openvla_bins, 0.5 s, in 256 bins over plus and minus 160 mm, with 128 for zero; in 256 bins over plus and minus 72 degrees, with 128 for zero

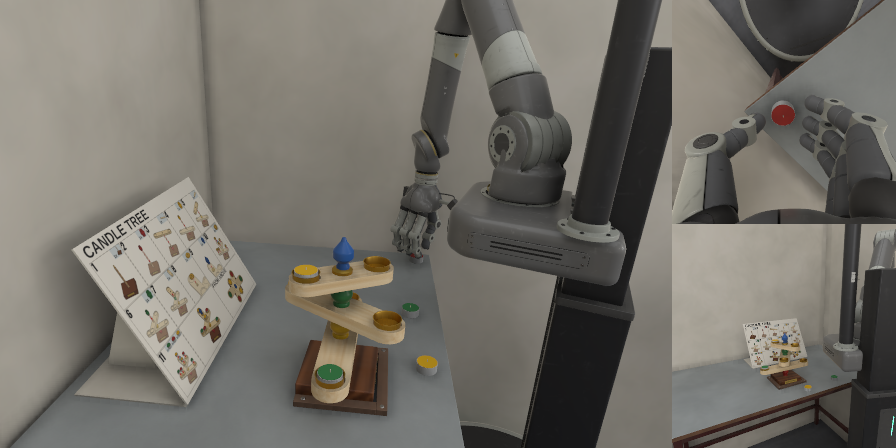R 225 57 1297, -6 95 32, -73 18 -66, 50, tips 0 -38 176, 30 35 178, 0 36 178, -30 35 178. Base. Camera 544, 3 -94 -34

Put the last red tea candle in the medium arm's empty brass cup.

127 139 133 128 128 128 75 128 132 128 128 125 128 128 124 129 128 125 128 128 128 128
